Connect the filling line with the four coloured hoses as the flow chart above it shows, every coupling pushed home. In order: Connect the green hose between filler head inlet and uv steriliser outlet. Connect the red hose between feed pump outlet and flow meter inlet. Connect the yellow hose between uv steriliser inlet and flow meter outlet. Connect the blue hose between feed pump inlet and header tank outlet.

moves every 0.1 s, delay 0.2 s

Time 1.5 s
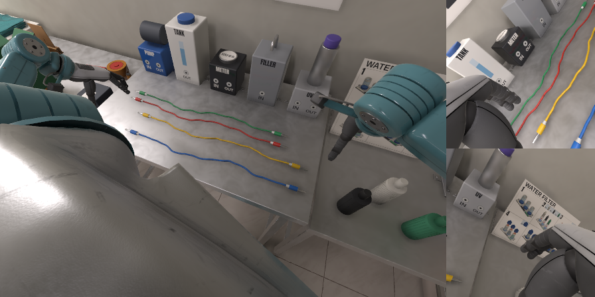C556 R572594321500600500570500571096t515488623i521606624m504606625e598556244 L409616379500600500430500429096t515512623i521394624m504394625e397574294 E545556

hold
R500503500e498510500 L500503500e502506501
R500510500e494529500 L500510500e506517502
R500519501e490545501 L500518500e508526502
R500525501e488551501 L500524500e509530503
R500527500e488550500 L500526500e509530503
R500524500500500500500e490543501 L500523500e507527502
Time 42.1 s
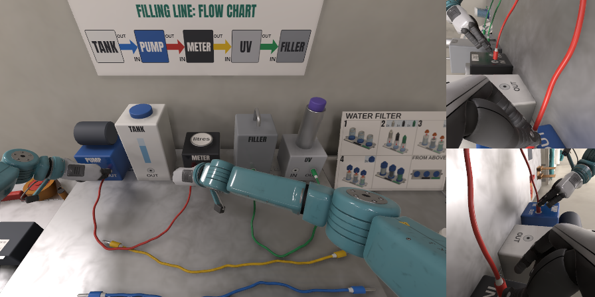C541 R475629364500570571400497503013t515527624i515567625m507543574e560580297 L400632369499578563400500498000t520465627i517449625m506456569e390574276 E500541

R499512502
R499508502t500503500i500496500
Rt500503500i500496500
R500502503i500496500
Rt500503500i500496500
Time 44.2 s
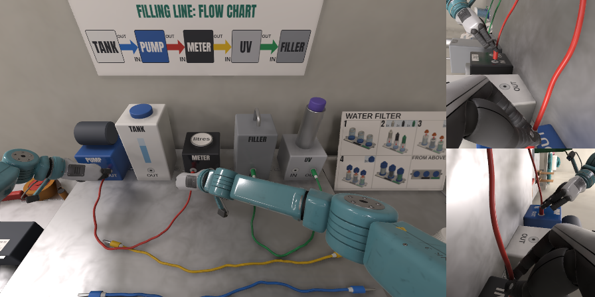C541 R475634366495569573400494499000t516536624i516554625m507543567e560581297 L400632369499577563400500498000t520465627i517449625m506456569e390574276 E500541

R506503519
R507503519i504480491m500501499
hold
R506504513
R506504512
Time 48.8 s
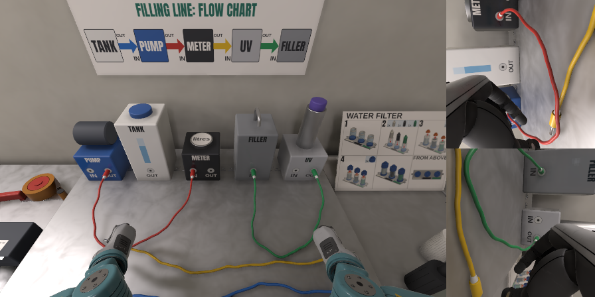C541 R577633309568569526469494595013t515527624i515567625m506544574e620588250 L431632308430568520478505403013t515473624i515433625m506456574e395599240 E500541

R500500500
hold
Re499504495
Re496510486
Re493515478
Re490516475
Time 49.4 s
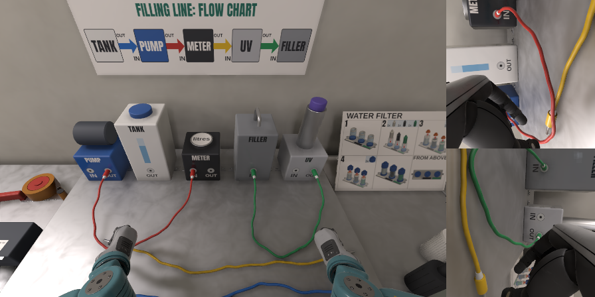C541 R578634308568568525470495595013t515527624i515567625m506544574e620589249 L431633308429568519478505403013t515473624i515433625m506456574e395600240 E500541

Re488517474
Re486517473
R500500500e483517473
Re481517472
Re479515474
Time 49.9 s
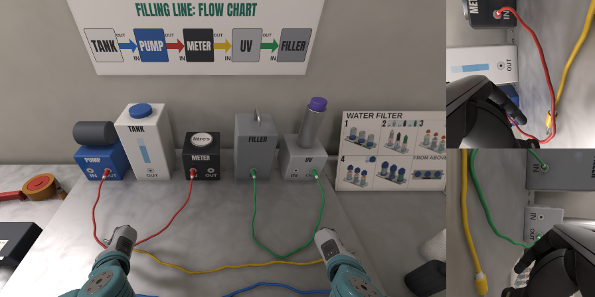C541 R577634308568569525470495595013t515527624i515567625m506544574e614597236 L431633308429568519478505403013t515473624i515433625m506456574e395600240 E500541

hold
Re494503494
hold
hold
R500507499500501500500
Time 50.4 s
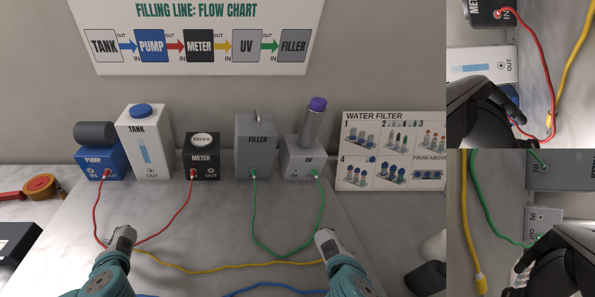C541 R577634309568568525470495595013t515527624i515567625m506544574e607603226 L431633308429568519478505403013t515473624i515433625m506456574e395600240 E500541

R500515499500502500500
R500520499500502500500
R500521500
R500519500500501500500
R500516500t500503500i500498500
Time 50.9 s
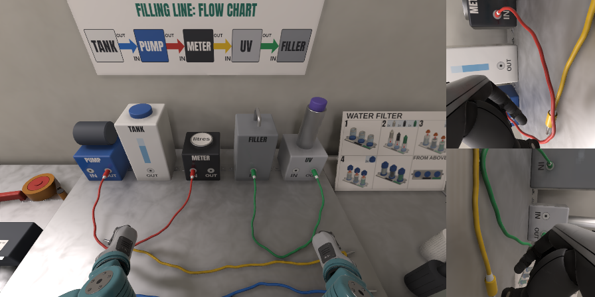C541 R578639308569568524472495596013t515527624i515567625m506544574e605604225 L431633308429568519478505403013t515473624i515433625m506456574e395600240 E500541

R500512500t500505500i500496500
R500509500i500496500
R500505500t500504500i500496500
Rt500504500i500495500
R500501500t501504500
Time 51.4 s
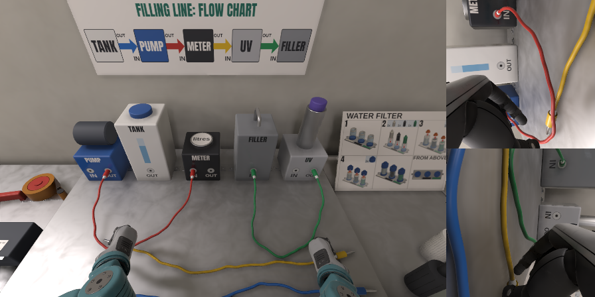C541 R578647308569568523473495596008t515531624i515564625m506544574e603605224 L431633308429568519478505403013t515473624i515433625m506456574e395600240 E500541

Rt502505500i501495500
Rt502505500i501495500
Rt502505500i501495500
Ri501494500
Rt502503499i501496499
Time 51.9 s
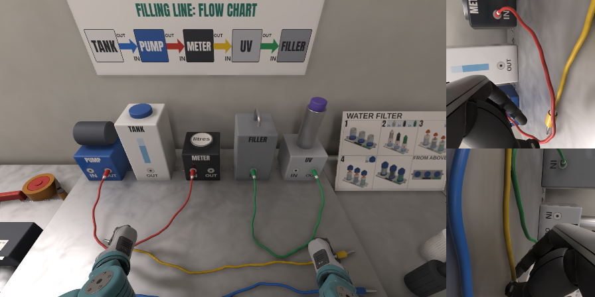C541 R578647308569568523473495596000t514536625i516558626m506544574e603605224 L431633308429568519478505403013t515473624i515433625m506456574e395600240 E500541

Rt502509497i501490496m500500498
Rt502514496i502486495m500500497
Rm500500497
Rm500500497
R504499500m500500497 L505500501
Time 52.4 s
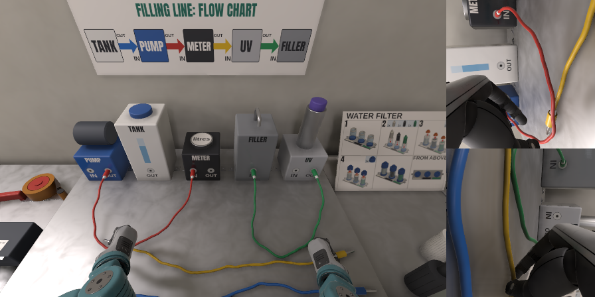C541 R577647308569568523473495596000t514537624i516557626m506544573e603605224 L431633308429568519478505403013t515473624i515433625m506456574e395600240 E500541

R512496499m500500497 L513500501500501500500
R521494499t502511497i502488496m500500497 L523500502
R529493498t502508498i502491497m500500497 L530500502500502500500e523514512
R533494498t501507498i501492498m500500497 L534500502
R534496498e527475497 L535500502500502500500
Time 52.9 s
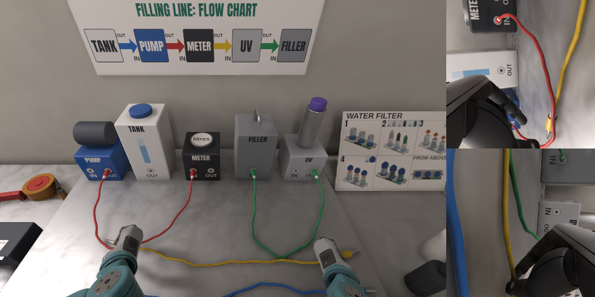C541 R582646308569568523473495596000t514538625i516556626m506544568e607603223 L436633309430568520477505403013t515473624i515433625m506456574e400603242 E500541

R534498498t501507498m500501500e525474498 L536500502500502500500
R534499498t502508498m500500501e523474497 L535500502500502500500e534514503
R531500498e519477497 L532500502500502500500e533513498
R526500498e515480498 L526500502500502500500e528510496
R517499499 L518500501e519507497
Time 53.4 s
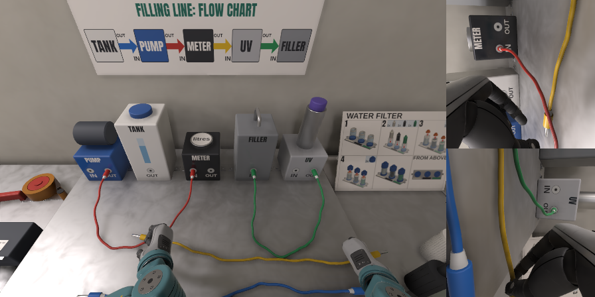C541 R598644307569568523473495596000t514537625i516556627m506544566e621590221 L452633310430568522474505403013t515473624i515433625m506456574e416610247 E500541

Le509503498
R501500500
hold
L500500500
hold
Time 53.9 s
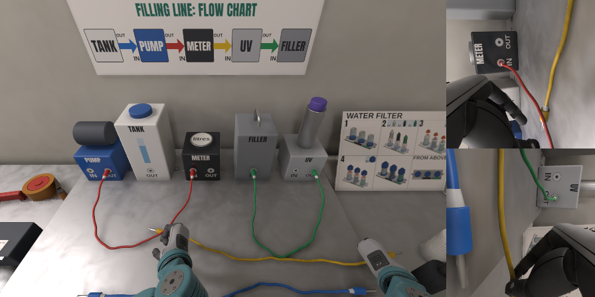C541 R607644306569568523473495596000t514537625i516556627m507544566e625584220 L462633310430568524472505404013t515473624i515433625m506456574e424613246 E500541

hold
R500499499
R501498497
hold
hold
hold
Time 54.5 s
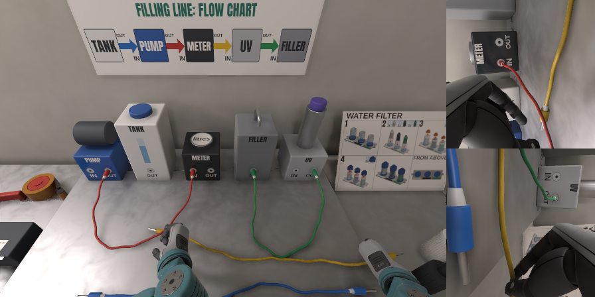C541 R608643306569568523473495596000t514537625i516556627m507544566e625583220 L462633311431568524472505404013t515473624i515433625m506456574e424613246 E500541

R507493501 L506500504
R514485503 L513500507
R521479507 L520500510
R524476511 L523500512
R525476516 L524500514
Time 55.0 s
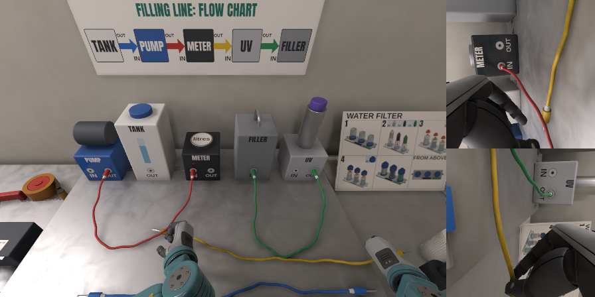C541 R612639307569568523473495596000t514537625i516556627m507544566e628579221 L466633312430568524472505404013t515473624i515433625m506456574e427614247 E500541

R525478521 L524500514
R524481524 L524500513
R522483525 L524500513
R518487524 L521500511
R514491520 L516500509
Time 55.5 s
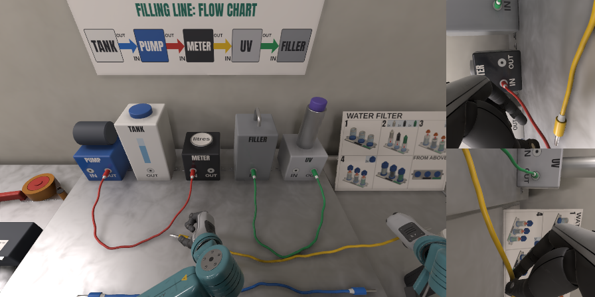C541 R623629315569568523473495596000t514537625i516556627m507544566e635564227 L477633319430568524473505404013t515473624i515433625m506456574e440614253 E500541

R507495511 L509500505
R502498504
hold
hold
L503504493500499500500
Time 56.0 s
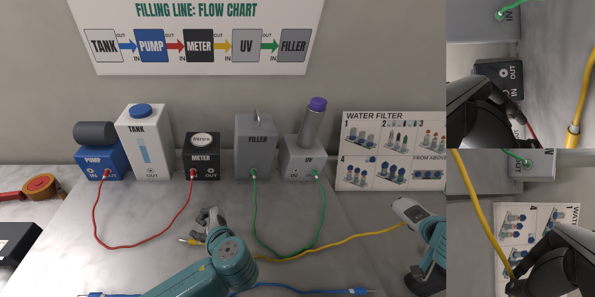C541 R629624324569568523473495596000t514537625i516556627m507544566e636563231 L484633323430568524472505404013t515473624i515433625m506456574e447613256 E500541

L506509488500498500500
L507516487500497500500e505502494
L506521489
R500500500 L504523493
L502521496t500498500i500501500
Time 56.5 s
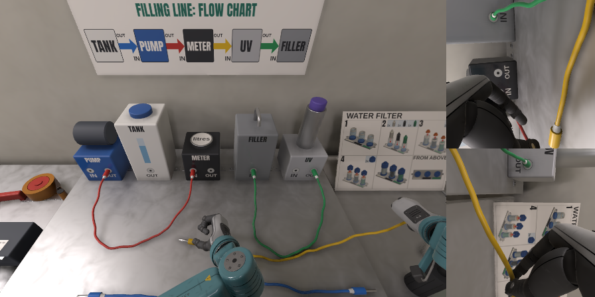C541 R629624324569568523473495596000t514537625i516556627m507544566e636563231 L486637319430568522475505403013t515473624i515433625m506456574e448613254 E500541

L500516498t500496500i500504500
L500511500t500496500
Lt500496500i500504500
L500502500t500496500i500504500
Lt501496500i500504500
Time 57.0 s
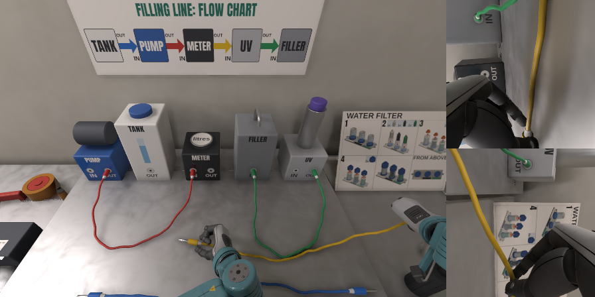C541 R629624324569568523473495596000t514537625i516556627m507544566e636563231 L487647317430568522476505403008t514470624i515437625m506456574e449614251 E500541

L500501500500499500500t501496500i500504500
Lt502495500i501504500
Lt502495500i501504500
Lt502495500i501505500
Lt501499500i500503500
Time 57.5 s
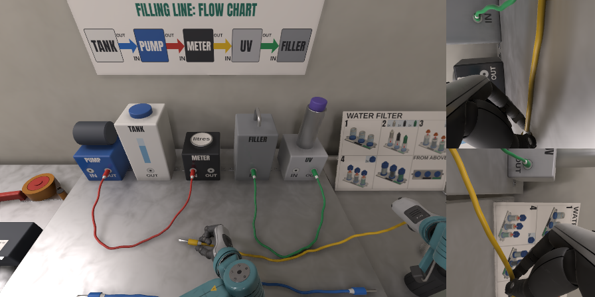C541 R629624324569568523473495596000t514537625i516556627m507544566e636563231 L487647317429568521476505403001t513465624i516441626m506456574e450614251 E500541

Lt502496498i501505498m500500499
Lt502490497i502511496m500500497
Lt502487496i502513495
Li502512496m500500497
R496501502500498500500 L499498502499502500500m500500497
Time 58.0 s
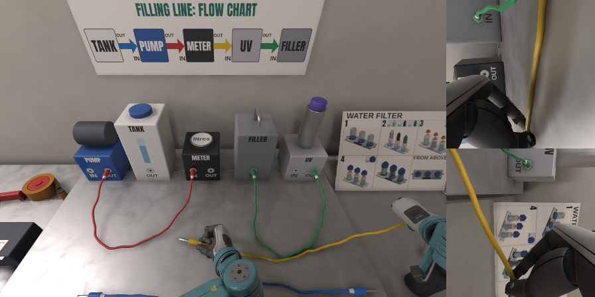C541 R629624324569568523473495596000t514537625i516556627m507544566e636563231 L487647317429568521476506403000t514463624i516443626m506456573e450614251 E500541

R489501505499495500500 L499493506499505499500m500500497
R481501509499491500500 L499488511499509499500t502490498i502511497m500500497
R474501511499486500500 L500485514498514499500t502494499i501507498m500500497
R471501511498483501500 L499482515498518500500t501495499m500500497
R469500511498482501500 L499481515498519500500t501493498
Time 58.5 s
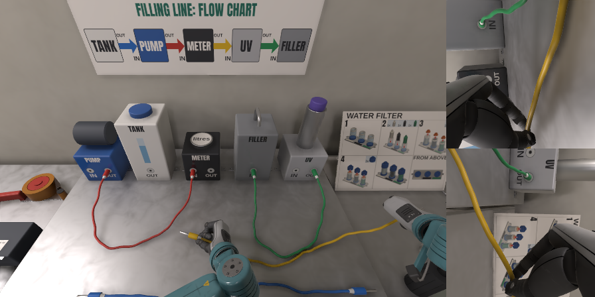C541 R625625326568568527466496594000t514537625i516556627m507544566e635565231 L487644319432569525470505405000t514462624i516443626m506456569e447614253 E500541

R469499512498481501500 L499482516498519499500i501509497
R469500512498481501500 L500483516498518499500t501491497i501510497m500499499e474491516
R471499511498481501500t502509497i502491497 L500482516498518499500t502490497i502511497m500499498e474489517
R470499511498481501500 L500482516498519499500t501491497i501510497
R470499511498482501500 L500483517498519499500t502492497i501509497
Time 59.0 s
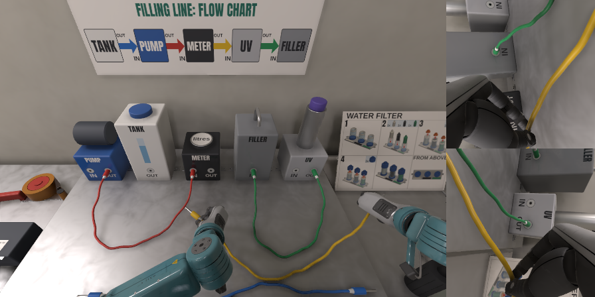C541 R606625333553571547435499576000t514537625i516556627m507544566e635566235 L488634329446571545437501422000t514463625i516443626m506456565e434611259 E500541

R470499512498482501500t501509498 L500484518498519499500t502490497i501510497
R471499512497481501500 L501485519497519499500t502489497m500500499
R471500512497481501500 L501486520497519499500t501492498i501507498
R471501513498481501500t501510497i501489497 L503490521498519499500t501491497i501508497m500500501
R470502514498481501500t501509497i501490497m500500499 L504496522498519499500t502489497i502509497m500500501
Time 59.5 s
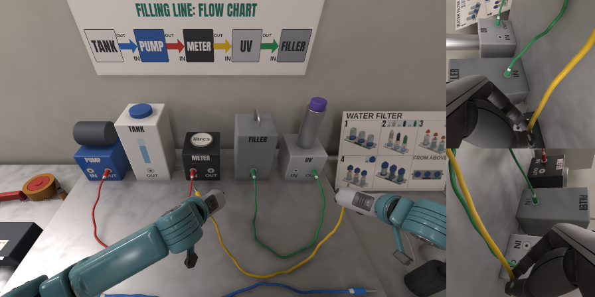C541 R590625340534574559413500550000t514537625i517557627m507544566e634567243 L489626339465573558414500449000t514463625i516444626m507455564e422604268 E500541

R472503515498482501500 L504503521497519499500t501490497i501508497
R473505516498482501500m500501500 L503510519497519499500t502490497i502510497
R475508516498482500500m500500501 L502515517498517499500t501489496i501511496m500500499
R478511517498484500500 L501517515498515499500t502488496i502512496
R484513516499489501500 L500516512499511499500t502486496i502513496
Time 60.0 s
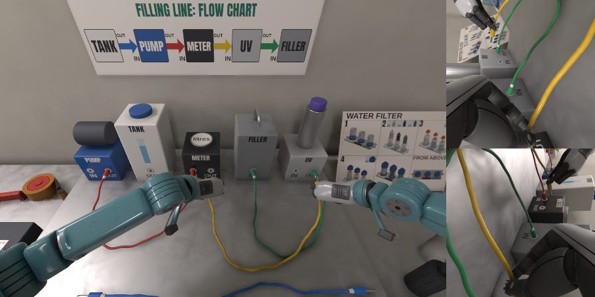C541 R574627348512576564402500519000t514537625i516556627m507544566e630568256 L491627350487576563402499481000t514463625i516444626m507455564e414594277 E500541

R490514514499494501500 L499513510499506499500t502487496i502511496m500500499
R495511510 L500509506t501491497i501508497
Lt501492498i500507498m500500501
Lm500501502
L500500500m500501503
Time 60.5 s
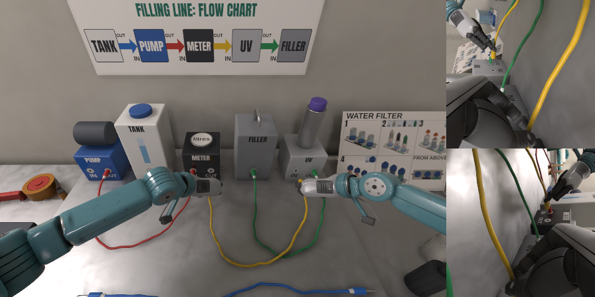C541 R568633355503577563400500505000t514537625i516556627m507544567e623573266 L492633355497577563400500494000t514463625i516444626m507455563e413589281 E500541

hold
R501501501500499500500
R502501505500495500500 L500501502501502500500
R503502508500492500500 L501502505501503500500
R501501509500494500500 L500501507501502500500
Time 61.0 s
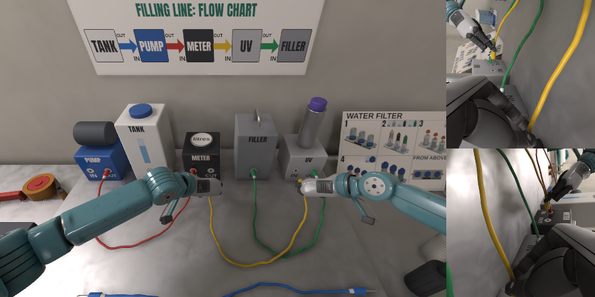C541 R568633355502577563400500503000t514537625i516556627m507544567e622573266 L492633355497577563400500495000t514464625i516444626m507456566e413589281 E500541

R500500508500497500500 L500500507
R500499508 L500500508
R500500508 L501500508
R500500506 L501500506
hold
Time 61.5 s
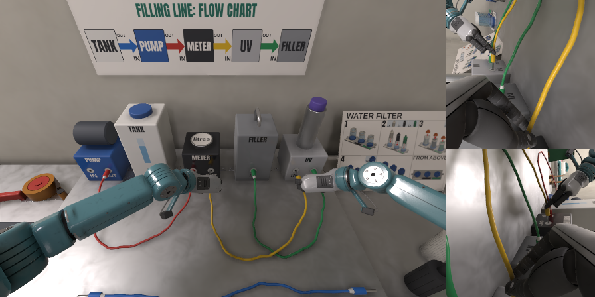C541 R568633360497577563400500496000t514537625i516556627m507544567e619576269 L492634359498576564400500497000t514464625i516444626m507456566e414588283 E500541

L499500500
hold
hold
hold
R500500505t502513496i502488496 L499500505t502488496i502511496
R500500510t502514496i502487496m500501498 L499499511t502486496i502512496m500499499
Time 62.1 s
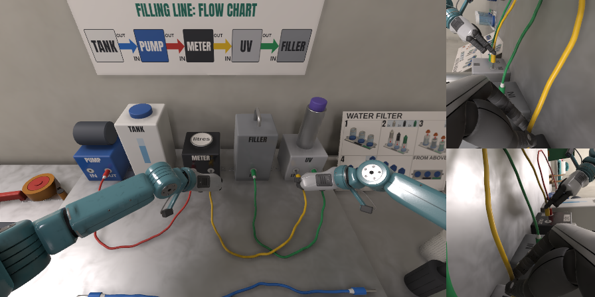C541 R568633361497577563400500496000t514537625i516556627m507544567e618576270 L492634360498576564400500497000t514464625i516444626m507456566e415587284 E500541

R500499512 L500499513m500499498
R501498513t502515495i502485495m500500497 L499498513t502486495i502513495
R502498515t501517494i502483493m500500498 L498499515t501484494i502516494m500500498
R501500514t501519493i502481492 L498500514t501482493i503518493
R502498514t501521492i503479491 L496499514t501479492i504519492
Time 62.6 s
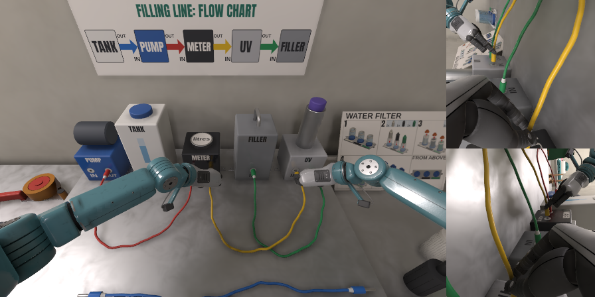C541 R568633365497578563400500495000t516538625i517556627m507545564e615577274 L492634365499577564400500497000t516463625i516444626m507455564e417586287 E500541

R502498516t500522491i504476490 L496499516t501477492i504521491m500500499
R502498516t500524490i505475489 L497500516t500476491i502523490
R502498516 L498501514501500501500
hold
R503499516 L496499517t500476490
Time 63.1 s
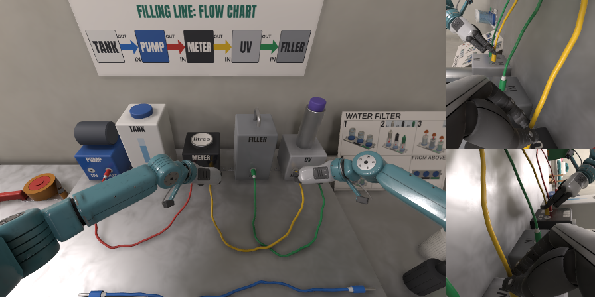C541 R568633368496578562400500495000t520538625i517556627m507545563e613577277 L492634367499578563400500498000t518462625i517443626m507455563e418584290 E500541

hold
hold
hold
R502501512 L495499519
R502501513 L494499520
R503501514 L494498521
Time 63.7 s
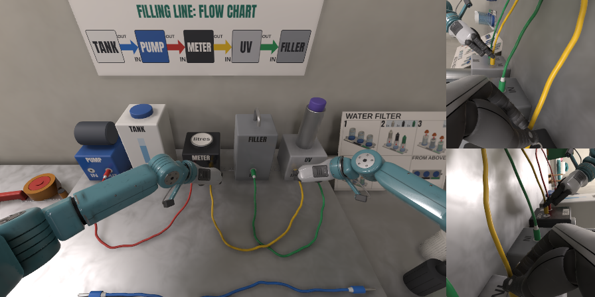C541 R568633369496578562400500495000t519538625i516556626m507545563e612577278 L492634367499578563400500499000t518463625i516444626m507455563e418584290 E500541

L495499515
R504499513 L495498514
hold
L496498514
L496499514
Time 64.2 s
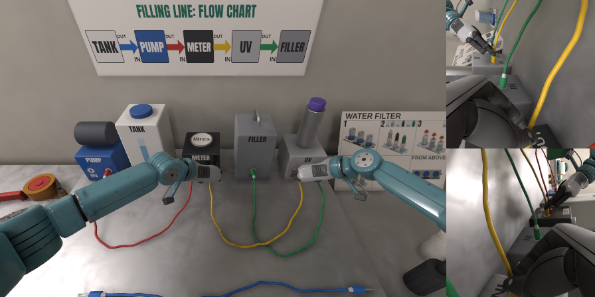C541 R568633370496578562400500494000t519538625i516556626m507545563e611578278 L492633369499578563400500499000t517462625i516444626m507455563e419583291 E500541

hold
L495499514
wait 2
R502501505t498521492i504478491 L498500506t500479491i504520491m500500501
R501502498t497508496i502490496m500501503 L500501500t499491496i502508496m500502503
R500502498t497494499i500505499m500497506 L501502499t498505499i500495499m500500506
R500501498t496489499i499510499m500499506 L500499499t498510500i499490500m500501506
R500494496501502500500t497489500i499511499 L499491496500498500500t499511500i499489500m500500505
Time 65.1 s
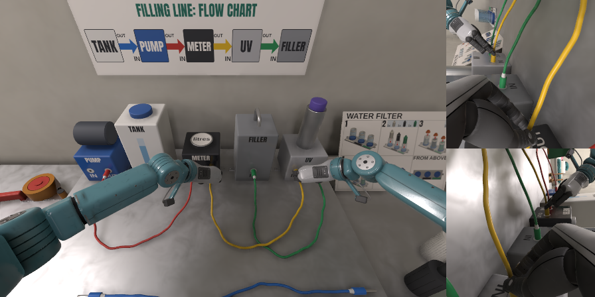C541 R568633368497578563400500495000t519538625i516556626m507545564e613577276 L492633367499577564400500498000t517463625i516444626m507456564e419584288 E500541

R501486493501504499500m500500502 L497484491500497500500t499508500
R501481487501508499500t500497500i500503500m500500502e520482489 L493481483501492500500t500502500i500497500m500500502
R501480482501513499500m500500502 L489480477501487500500m500500502
R501483476501516500500t500501500i500499500m500500502 L485483473502484501500i500501500
R500486473501517501500m500500502 L483487472502482501500m499500502
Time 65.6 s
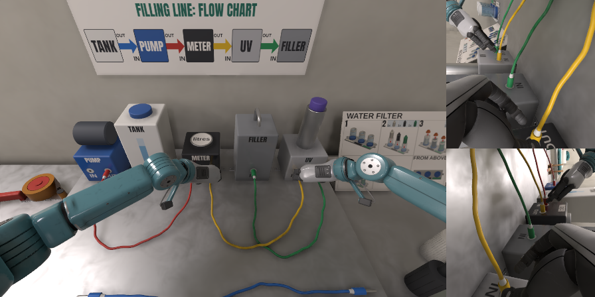C541 R569627364504577564400501505014t515527624i515567625m507543571e618574272 L490627362493576564401500489014t515473624i515433625m507456571e415585286 E500541

R500490471501518500500m500500502 L481491471502481501500m499500502
R501493471502519500500m500500502 L480493471502481501500
R503495471502520500500 L479496470502481501500m500500501
R503496471502520500500 L480497470502481500500
R503497470502519499500 L480499470501482501500
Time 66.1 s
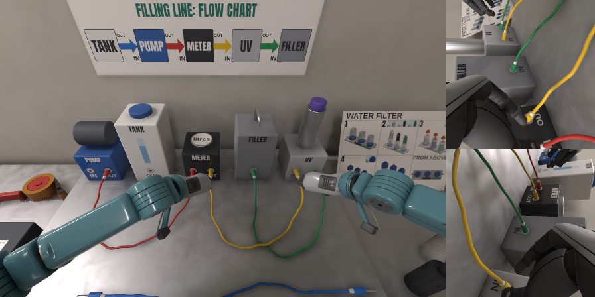C541 R570622350523575562405501533013t515527624i515567625m507543573e627570260 L480621348473574562408499461013t515473625i516433625m506457574e409593274 E500541

R503499470502519499500 L479500470501482501500
R503501471502519499500 L478502471502481501500e499511482
R503502471502519499500 L478503471502481501500
R503502471502519499500 L479504471501481501500
R503503470502519499500 L479504470501481502500
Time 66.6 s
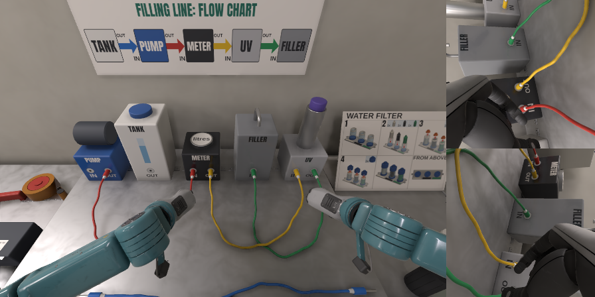C541 R572621332546572552425500566013t515528624i515567625m507543574e628576251 L467621330452572550429501430013t515473625i516433625m506457574e408600263 E500541

R503504470502519499500 L479505470501482502500
R503505471502519499500 L478506471502482501500
R503506471502519499500 L478506472502481501500
R504507471502519499500 L478506472501481501500
R504507471501519499500 L479507472501482501500e509511470
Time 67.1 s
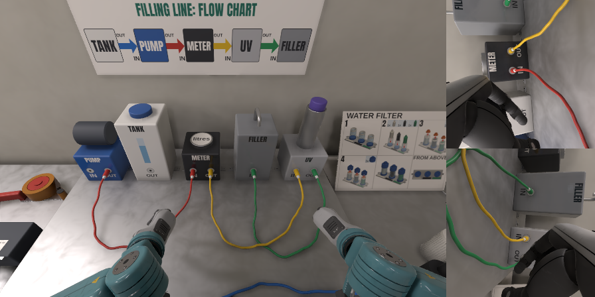C541 R575622318560570538449498586013t515528624i515567625m507543574e623586245 L456622316438570535453503412013t515473625i516433625m506457574e409605252 E500541

R504508472501519499500 L478508472501482501500e513513461
R504508472501517499500 L478508472501483501500e512511457
R503509472501514499500 L478508472502486501500e509506456
R504511470501509499500e490511472 L476511470501491501500e501499449
R505513469e494505461 L475513469500496501500e494491443
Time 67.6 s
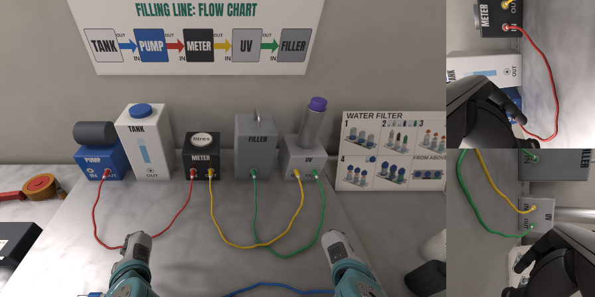C541 R577626300571569516482495598013t515528624i515567625m507543574e614597239 L443626298429569513487505401013t515473625i516433625m506457574e413611235 E500541

R504513474e499499467 L479513474e492487451
R503512482e502496482 L485512481e491487468
R502509491 L492508491
L498504497
hold
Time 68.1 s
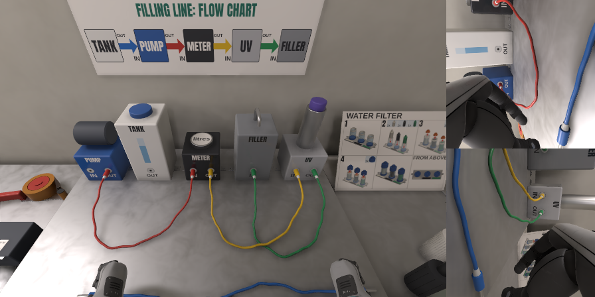C541 R579632287572568513488495599013t515528624i515567625m507543574e613598225 L432633285428568509493505400013t515473625i516433625m506457574e410607211 E500541

hold
hold
R500507503500502500500 L500507500
R500515505500503500500 L501515500
R500520505500503500500 L501520500
R500522504500502500500 L501521500500499500500
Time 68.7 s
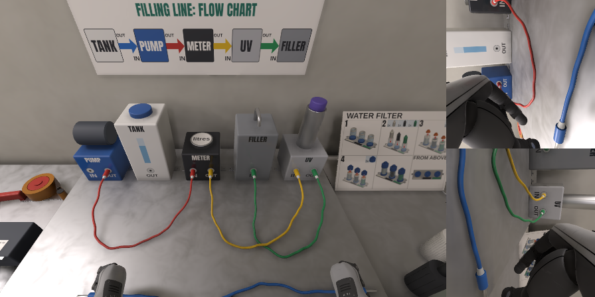C541 R580634287572568512489495599013t515528624i515567625m507543574e612598224 L432634285428568509493505400013t515473625i516433625m506457574e410606209 E500541

R500521502 L500520500
R500518501500501500500t500503500i500498500 L500517500t500497500i500503500
R500513500t500505500i500496500 L500513500t500494500i500505500
R499509500i500496500 L500509500i500505500
R499505500t500504500i500496500 L500505500t500495500i500505500
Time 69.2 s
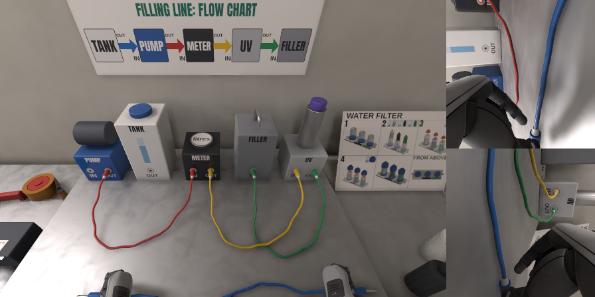C541 R580644289573568509492495600012t515528624i515566625m507543574e609601224 L432644285427568508494505400012t515472625i516434625m506457574e411607209 E500541

R500502500t500504500i500496500 Lt500495500i500505500
Rt501504500i500496500 Lt501495500i500506500
R501501500t501505500i500495500 Lt501494500i500506500
Rt502505500i501495500 Lt502494500i501506500
Rt502505500i501495500 Lt502497499i501503499
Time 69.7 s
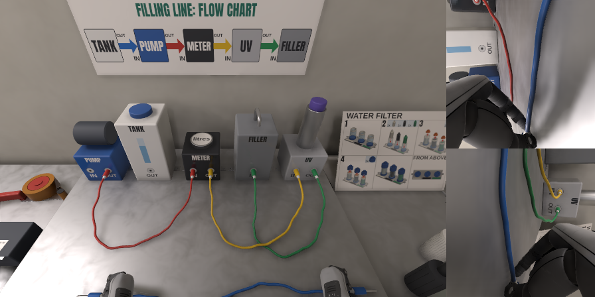C541 R579647289573568509493495600004t514533624i516561625m507543574e608602224 L432647285427568508494505400002t514466625i516441626m506457574e411607209 E500541

Rt502501500i500498500 Lt502491497i502510497m500500499
Rt502506498i501494498m500500499 Lt502486495i502514495m500500497
Rt502511497i501489497m500500497 Lt502485496i502515495
Rt502513496i502487496 Lm500500497
Rm500500497 Lt502487496i502513496m500500497
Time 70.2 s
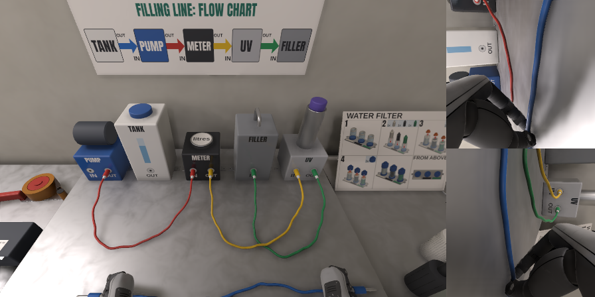C541 R580647289573568509493495600000t514536625i516557626m507543574e608602223 L432647285427568508494505400000t514463625i516444626m506457573e411607209 E500541

R499496500499499500500t502513496m500500497 L500497500500501500500t502486495i502515495m500500497
R498488501499497500500m500500497 L500491501500503500500m500500497
R493479506500493500500t502512496i502490496m500500497 L500483504499507500500t502487496i502513496m500500497
R485473512499489501500t502508498i501493498m500500497e505497513 L501476509499511500500t502490497i502509497m500500497e481492508
R476472520499486501500t502507498i501494498m500500497e500501520 L501473517499514499500t501491498i501508498m500499498e477491515
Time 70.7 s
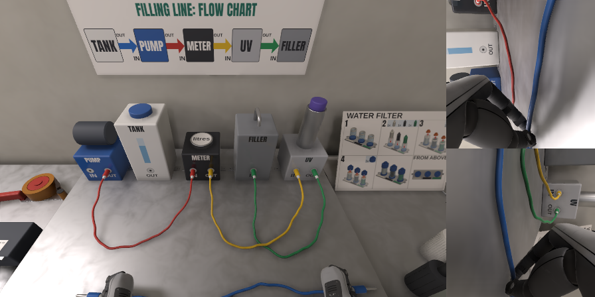C541 R579645289573568510491496599000t514537625i516556626m507543569e609601223 L432645285428568509492505400000t514463625i516445626m506456568e410606208 E500541

R468476526498484500500m500501498 L502475525498517499500
R463481530498482501500m500501500 L503478532498518499500
R461485532498482501500 L503482535499518499500t502488497i502510497m500500501
R460487533499482501500t502508498i501493498 L504485536499518499500t502487496i502511496
R460488533499482501500t502507498 L503487537498518499500t502486496i502512496m500500499
